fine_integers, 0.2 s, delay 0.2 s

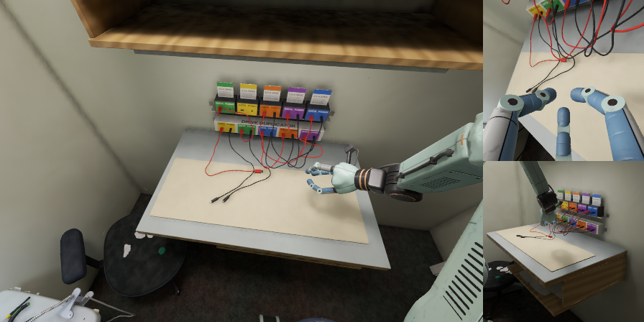R 477 38 1001, 43 67 -60, -15 -60 -78, 23, tips 0 -19 147, 17 10 147, -17 10 147. Base. Head 8 50. Camera 46 221 1555, 64 9 -77, 14 -99 0
47725,3838,100053,-22085,4169,-4235,2280,0,-1934,14695,1664,979,14672,-1684,996,14686,0,0,0,1411,8714

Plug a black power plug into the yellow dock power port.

46050,11863,98619,-23050,926,-2398,2257,0,-1932,14700,1720,1032,14654,-1728,957,14677,-3,16,0,1406,8716
